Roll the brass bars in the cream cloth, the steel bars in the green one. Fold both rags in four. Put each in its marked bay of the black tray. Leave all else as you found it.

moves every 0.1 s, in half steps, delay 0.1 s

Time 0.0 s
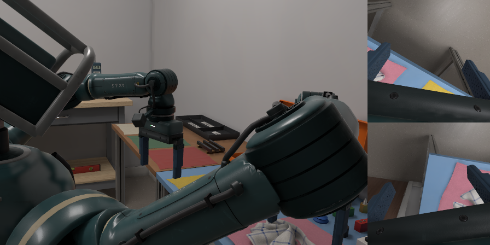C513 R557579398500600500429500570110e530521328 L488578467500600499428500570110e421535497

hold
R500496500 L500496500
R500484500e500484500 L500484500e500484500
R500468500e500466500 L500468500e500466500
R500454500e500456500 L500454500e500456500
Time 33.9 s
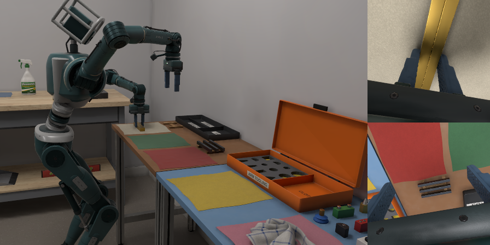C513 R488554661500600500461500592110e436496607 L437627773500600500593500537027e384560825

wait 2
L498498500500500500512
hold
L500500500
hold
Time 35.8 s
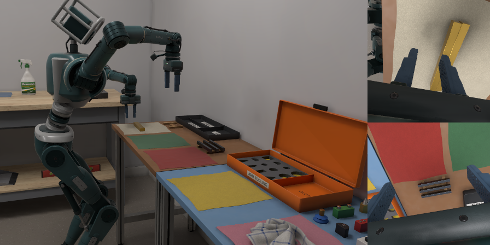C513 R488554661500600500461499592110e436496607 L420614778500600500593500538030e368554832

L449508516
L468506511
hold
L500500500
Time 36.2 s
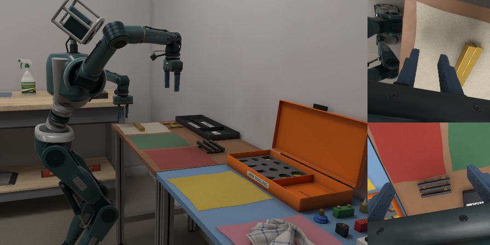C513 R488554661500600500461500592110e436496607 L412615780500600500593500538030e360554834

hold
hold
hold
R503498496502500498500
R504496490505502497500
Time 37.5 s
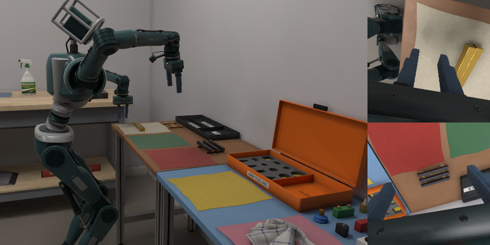C513 R492552652511597521462485591110e427505594 L412615780500600500593500538030e361554834

R511504482522498489500e478544462
R512504488524496488500e478550462
R515506496525496486500e481556465
R515508505525494484500e490560472
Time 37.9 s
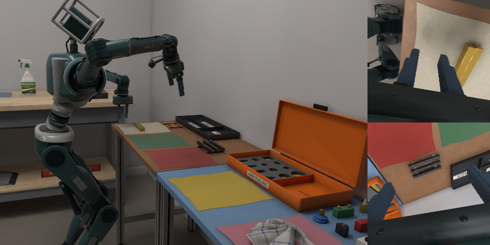C513 R495553649520590539458472586110e423516586 L412615780500600500593500538030e361554834

R514508516527490484500e498564477
R514506529529488484500
R516502541529486482500
R514504553527482482500e521574495
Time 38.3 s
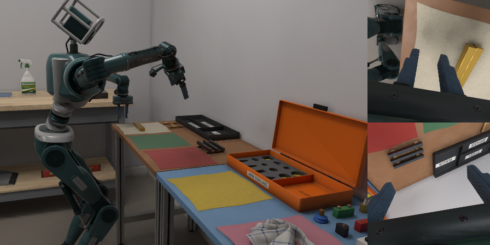C513 R498555654525578557448461576110e423527582 L412615780500600500593500538030e361554834

R503528569524478492500e537584508
R488564583515476507500e553586523 Le502500500
R472588597506472515500e563586537
R458584609501468516500e567576549
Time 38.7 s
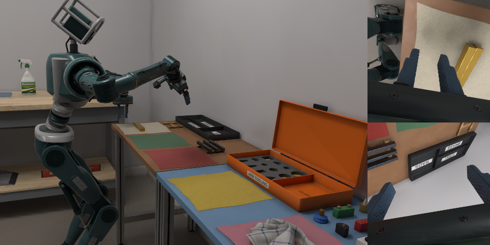C513 R496567674512568572434451557110e435550587 L412615780500600500593500538030e361554834

R447576615498464514500e567566560
R436566619494462509500e568558570
R428556620491460507500e570542580
R420548617488458502500e567530586
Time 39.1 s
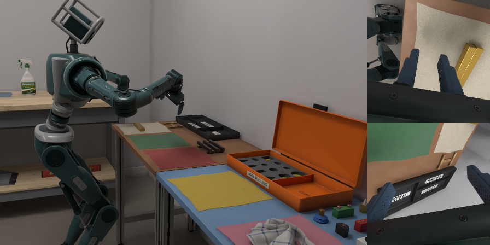C513 R482582700485572568424447538110e450562602 L412615780500600500593500538030e361554834

R413540609486456498500e562520591
R409536599483456493500e557510596
R411532583482456487500e549498595
R413530571482458485500e543488598
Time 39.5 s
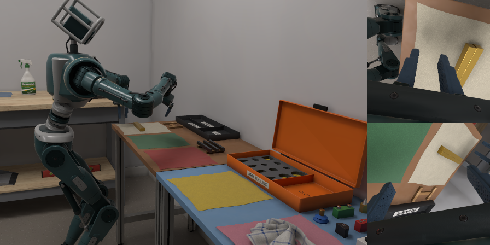C513 R462590722468581550412455516110e463565624 L412615780500600500593500538030e361554834

R417528561483460483500e535484595
R425528549481462479500e528480590
R433526536482464477500e522472589
R441524527482466477500e515470581
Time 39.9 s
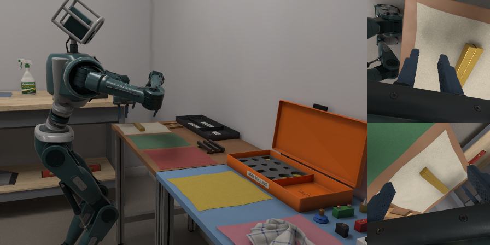C513 R445597734470592527404471494110e470560644 L412615780500600500593500538030e361554834

R448524520483470477500e510466575
R460524512485474477500e506466564
R466522507485474477500e500474563
R475516506487478480500e497474556
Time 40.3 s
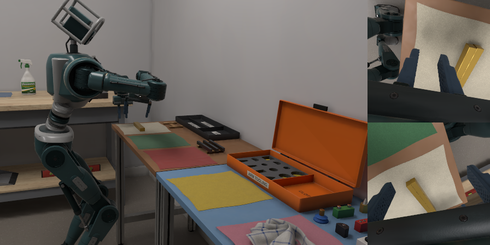C513 R436602737484598510404487475110e471553660 L412615780500600500593500538030e361554834

R481516503489482480500e496472548
R486514500491486482500e496478538
R490510500492488487500e495484532
R494508499496490489500e497488520
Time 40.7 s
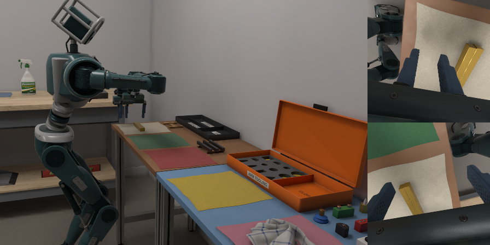C513 R432605737496600502406497465110e470548669 L412615780500600500593500538030e361554834

R496506499497494493500e498488514
R498502500498496498500
hold
R500500500500500500500
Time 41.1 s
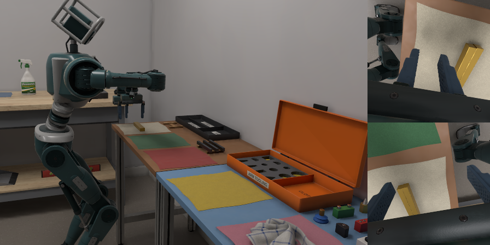C513 R432606737500600500408500462110e470547671 L412615780500600500593500538030e361554834

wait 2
R494510509500500500484 L500502500
R489520518500500500469 L500504500
R486524522 L500506500
R486522522500500500464 L500506500
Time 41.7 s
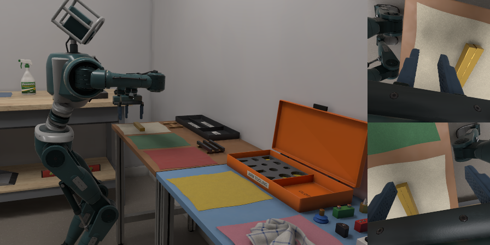C513 R430609740500600500408500462095e468549675 L412616780500600500593500538030e361554834

R488522522 L500504500500502498500
R488520522500500500466 L500504500
R488522522 L500506500
R486522522500500498468 L500506500
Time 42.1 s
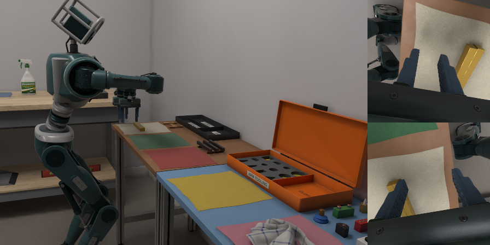C513 R428613744500600500408500462063e467551679 L412617780501600500593499537030e360554834

R486522522 L500506500
R489522520500500500485 L500508500
R492526513 L500516500
R497530506 L500526500
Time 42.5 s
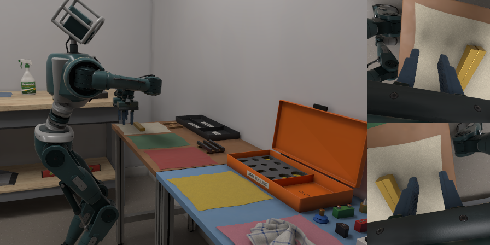C513 R425619749500600500408500462030e464555685 L412619780501600500593499537030e360556834

R500532502 L500530500
R500530500 L500530500
R500518498 L500518500
hold
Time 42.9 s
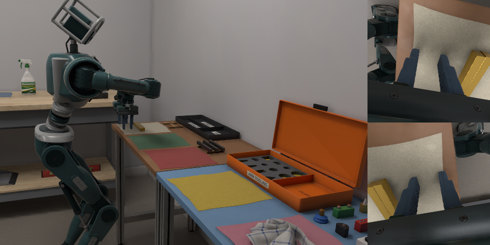C513 R425625749500600500408500462030e463558686 L412625780500600500593500537030e361558833

R500500500
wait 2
R500502500 L500502500
R500506500 L502506500
R500506500 L500506500
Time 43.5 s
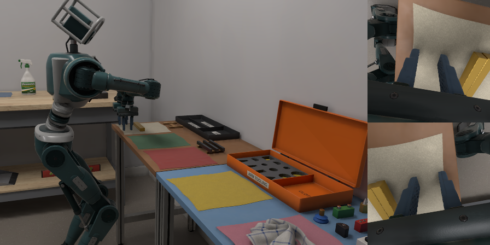C513 R425625749500600500408500462030e463558686 L412625780501600500593499537030e361558833

R500506500 L500506500
R500506500 L500506500
R500506500 L500504500
R500506500 L500504500
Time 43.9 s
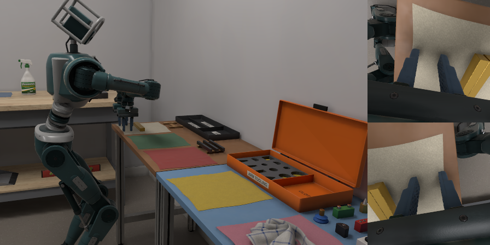C513 R425627749500600500408500461030e463559686 L412627780500600500593500537030e361559833

R500506500 L500506500
R500506500 L502506500
R500506500 L500506500
R500508498 L500506500
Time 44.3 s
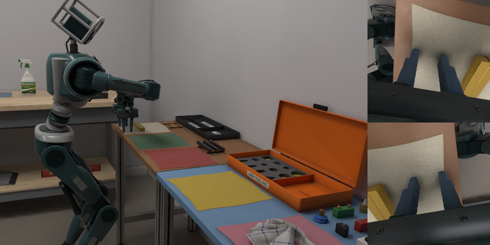C513 R425628749500600500408500461030e463560686 L412628780501600500593499537030e361559833

L500506500
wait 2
R502506500500500500494 L500506500498500500497
R504506501 L502506500
R506506501500500500495 L504504503500500500493
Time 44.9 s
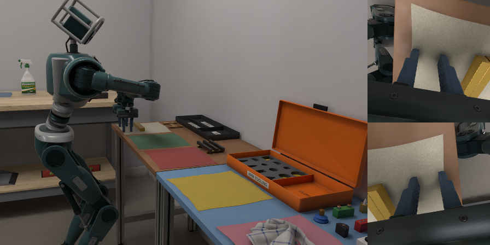C513 R425628750500600500408500461025e463560686 L412628780500600499593500537027e361559833

R506506501 L506504503
R506504501500502500496 L506504503500500498495
R506506501 L506506503
R506506501500500500496 L504506503500500500496
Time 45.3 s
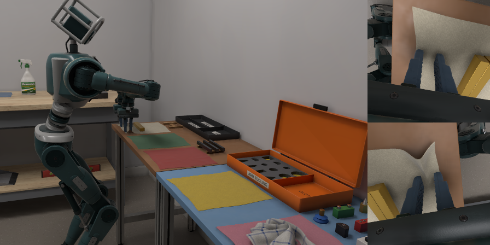C513 R426628750500600500408500462018e463560685 L413628781501600499593500537017e361559833

R506506501 L506504503
R506506501500500500496 L506504503500500500496
R508506501 L506506503
R506506501498500500497 L506506503500500500497
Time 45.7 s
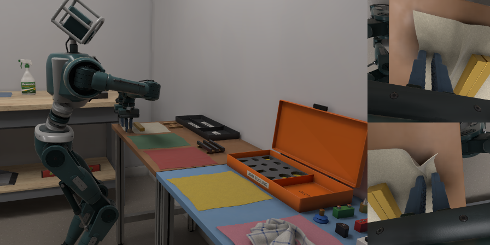C513 R426628750500600500408500462010e463560685 L414628781500600499593500537009e362559833

R506506501 L506504503
R506506501500500500497
R508506501 L504506503
R506506501 L506506503500500498495
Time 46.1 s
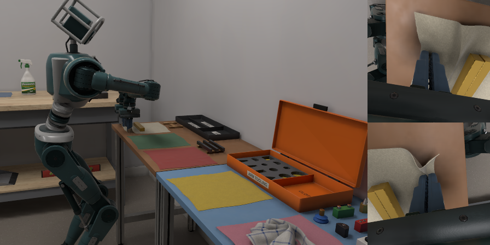C513 R427628750500600500408500461002e463560685 L414628781500600499593500537003e362559833

R506506501 L506504503
R506506501 L504506503
hold
hold
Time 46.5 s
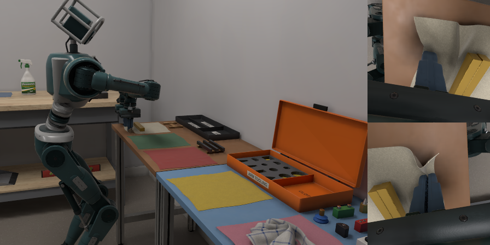C513 R428628751500600500408500462002e463560685 L415628781501600499593499537000e362559833

hold
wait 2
L500490502
L499480504502498502510
L500478502502498502506
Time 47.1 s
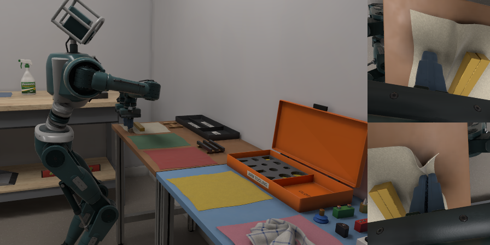C513 R428628751500600500408500462002e463560685 L415626782500600500593500537001e362559833

L500480500500500502514
L500486502
L500494500500500500522
L498498500
